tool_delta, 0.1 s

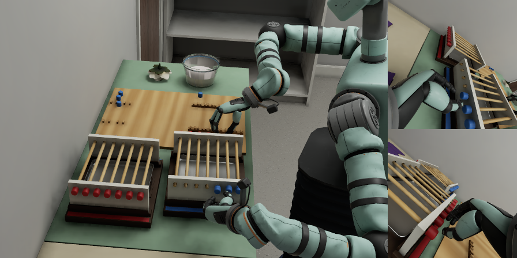R 115 800 1226, -23 96 -18, -97 -24 -3, 14, tips 13 26 105, 20 53 105, 6 53 105. L 95 797 941, 14 22 97, 87 -49 -1, 11, tips 13 -23 105, 13 -57 106, 5 -36 62. Base. Camera 890, 2 54 84, 100 -4 0

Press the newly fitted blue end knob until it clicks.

R500500500500500500499i500500500m500500500 L501503499505487512501t500500500i500500500m500500500 B500500500
